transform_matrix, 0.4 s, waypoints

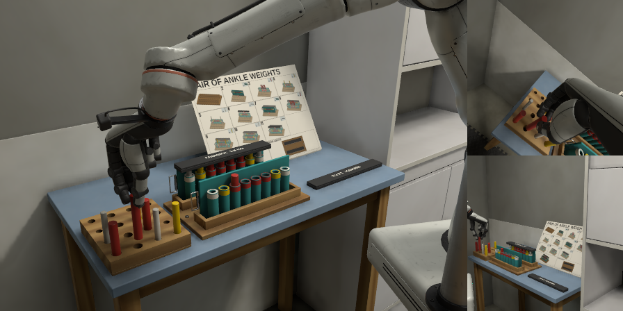R 263 650 952, 1 0 -100, 87 49 1, 7, tips 21 51 176, 34 79 178, 9 81 177, -14 58 83, -30 58 75. Base. Camera -548 593 1357, 91 -16 -38, -18 -98 -1
matrix: -0.488 0.873 0.007 0.263 0.873 0.488 -0.001 0.650 -0.004 0.006 -1.000 0.952; gripper: 0.007; thumb: 0.021 0.051 0.176; index: 0.034 0.079 0.178; middle: 0.009 0.081 0.177; ring: -0.014 0.058 0.083; little: -0.030 0.058 0.075
base: 0.000 0.000 0.000

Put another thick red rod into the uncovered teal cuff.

matrix: -0.487 0.873 0.007 0.287 0.873 0.487 -0.001 0.605 -0.004 0.005 -1.000 1.026; gripper: 0.000; thumb: 0.023 0.065 0.172; index: 0.032 0.072 0.176; middle: 0.008 0.075 0.175; ring: -0.014 0.059 0.081; little: -0.030 0.059 0.073
